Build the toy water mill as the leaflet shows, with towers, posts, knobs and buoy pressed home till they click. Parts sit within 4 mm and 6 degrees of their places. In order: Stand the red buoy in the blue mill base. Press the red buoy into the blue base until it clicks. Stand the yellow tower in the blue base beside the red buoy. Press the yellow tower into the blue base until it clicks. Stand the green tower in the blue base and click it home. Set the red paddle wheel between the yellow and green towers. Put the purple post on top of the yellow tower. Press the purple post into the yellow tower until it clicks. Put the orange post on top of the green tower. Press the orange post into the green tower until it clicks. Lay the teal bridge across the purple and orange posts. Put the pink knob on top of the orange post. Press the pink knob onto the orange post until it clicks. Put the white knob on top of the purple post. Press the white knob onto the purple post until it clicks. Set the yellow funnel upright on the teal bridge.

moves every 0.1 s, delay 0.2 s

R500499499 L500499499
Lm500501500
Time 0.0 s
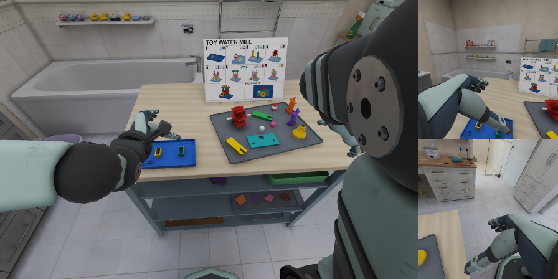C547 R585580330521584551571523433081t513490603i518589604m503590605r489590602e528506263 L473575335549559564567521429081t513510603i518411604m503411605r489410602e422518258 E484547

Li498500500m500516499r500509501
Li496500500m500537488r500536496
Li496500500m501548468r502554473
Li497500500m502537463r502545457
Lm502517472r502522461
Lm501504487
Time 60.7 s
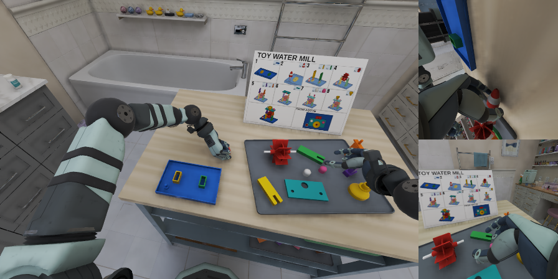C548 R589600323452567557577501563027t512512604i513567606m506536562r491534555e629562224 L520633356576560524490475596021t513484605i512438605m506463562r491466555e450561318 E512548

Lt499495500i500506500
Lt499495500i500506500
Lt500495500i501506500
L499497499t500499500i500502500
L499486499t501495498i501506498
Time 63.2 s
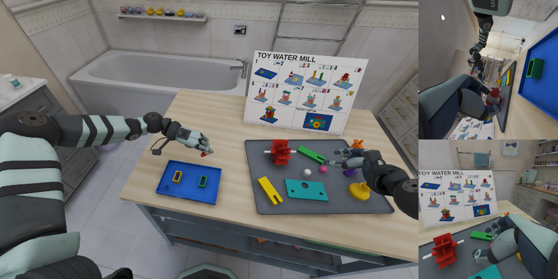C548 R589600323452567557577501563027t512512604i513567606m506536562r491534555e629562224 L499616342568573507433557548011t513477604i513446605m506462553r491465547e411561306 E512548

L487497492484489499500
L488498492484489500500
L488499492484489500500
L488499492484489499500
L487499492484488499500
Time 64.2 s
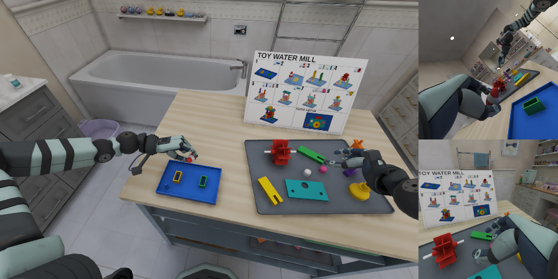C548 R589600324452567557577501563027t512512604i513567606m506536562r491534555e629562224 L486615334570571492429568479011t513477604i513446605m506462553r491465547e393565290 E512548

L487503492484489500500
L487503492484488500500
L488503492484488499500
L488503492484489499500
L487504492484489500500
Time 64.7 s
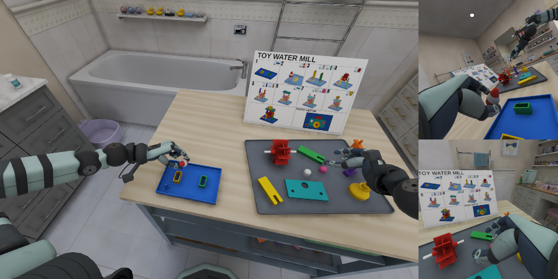C548 R589600324452567557577501563027t512512604i513567606m506536562r491534555e629562224 L480616330573567487438557446011t513477604i513446605m506462553r491465547e385570278 E512548

L487504491484489500500
L487503491484489500500
L488503492484489500500
L488503492484489500500
L488504492484488500500
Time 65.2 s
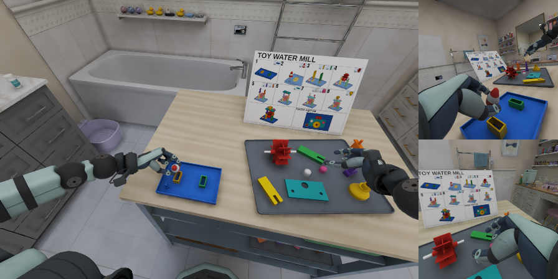C548 R589600324452567557577501563027t512512604i513567606m506536562r491534555e629562224 L473618326577561483453538420011t513477604i513446605m506462553r491465547e380581263 E512548

L487503492484488500500
L487503491485489500500
L488503491485489500500
L489503492486490500500
L491504493487491500500
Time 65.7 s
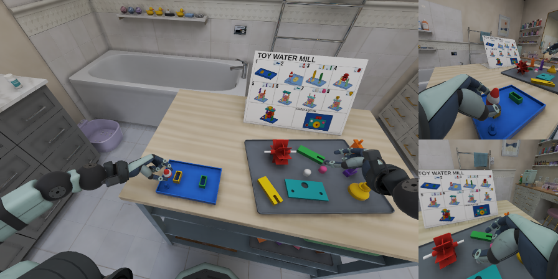C548 R589600324452567557577501563027t512512604i513567606m506536562r491534555e629562224 L467620322581556483472512405011t513477604i513446605m506462553r491465547e379591250 E512548

L494509495492494500500
L497513497496497500500
L499510499
hold
hold
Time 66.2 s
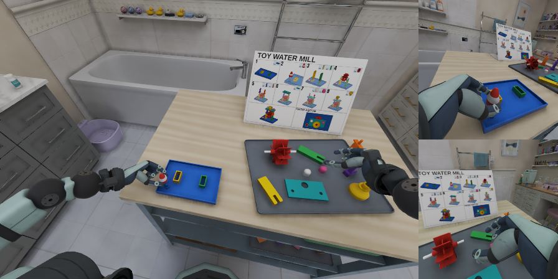C548 R590600324453567557577501563027t512512604i513567606m506536562r491534555e629562224 L464625320583553484481499402011t513477604i513446605m506462553r491465547e380592246 E512548

Lt502489497r500499499
hold
hold
hold
L501499499
hold
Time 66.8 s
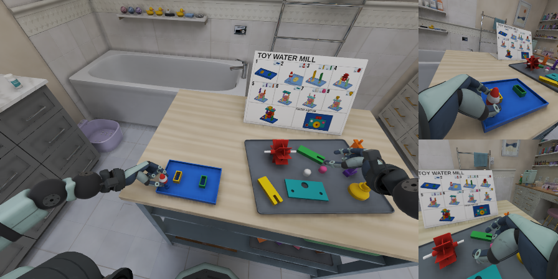C548 R589600324453567557577501563027t512512604i513567606m506536562r491534555e629562224 L464625320583553484481500402011t514477604i513445605m506462553r491464546e380592246 E512548

hold
hold
L501502497500500498500
L503505495499500497500
L502507496
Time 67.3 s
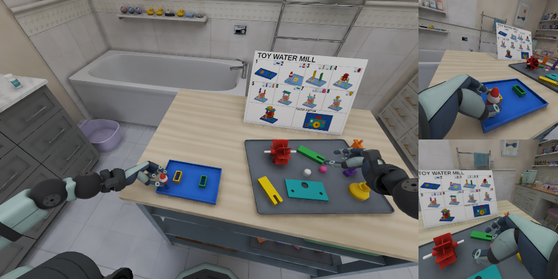C548 R589600324453567557577501563027t512512604i513567606m506536562r491534555e629562224 L465625320583553484481500402011t514477604i513445605m506462553r491464546e380593246 E512548

L501506498
L500506499
L500507499
L499508500
L499509499
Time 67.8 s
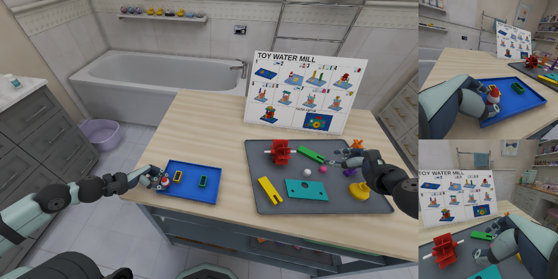C548 R589600324452567557577501563027t512512604i513567606m506536562r491534555e629562224 L466629319584551483481499402011t514477604i513445605m506462553r491464546e380593246 E512548

L500506499
hold
hold
hold
L500501499t500494499i501506498
L500502499t500499500i500501500
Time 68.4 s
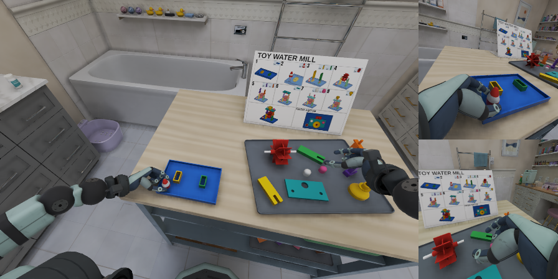C548 R589600324453567557577501563027t512512604i513567606m506536562r491534555e629562224 L466632319584551483481499402011t514477604i513445605m506462553r491464546e380593247 E512548

Lt500501500i500499500
hold
Lt500501500i500499500
Lt500501500i500499500
Lt500505500i500495500
Lt499508500i500493500m500501504r500501504
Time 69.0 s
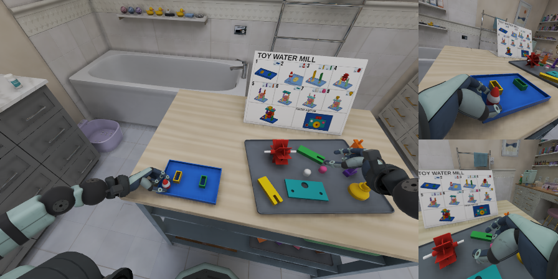C548 R589600324452567557577501563027t512512604i513567606m506536562r491534555e629562224 L466632319584551483481499402014t514479604i513443606m506462553r491464546e380593247 E512548

Lt498509500m500500505r500502506
L500498499t498509500i500497500m500501504r500502506
L500488498t498508500m500502505r500501505
L499477498t498506500m499500505
L498472496t499500500m499500504r500500502
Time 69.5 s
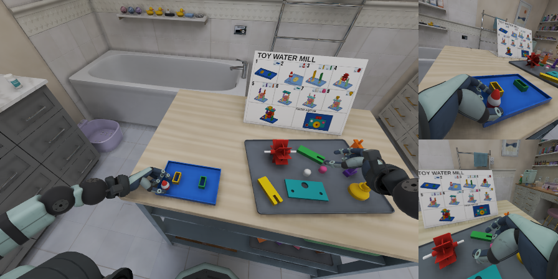C548 R589600324453567557577501563027t512512604i513567606m506536562r491534555e629562224 L466630319584551483481499402024t513487604i513437606m506464558r491466553e380593247 E512548

L498474493t500496500
L496484487m500500501r500500501
L495494484
L496498488t500498500
hold
